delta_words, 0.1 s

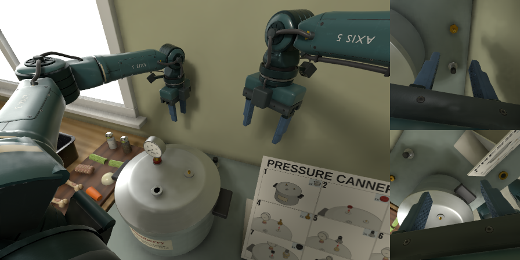R 160 264 343, 0 100 0, 60 0 -80, 75. L -60 361 560, 4 100 7, 53 -8 84, 46. Base. Head 35 38. Camera 1418, 0 61 79, 100 0 0

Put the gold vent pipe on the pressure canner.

R up 1 L right 1 down 52 away 4 tipaway 1 cw 1 B500500500
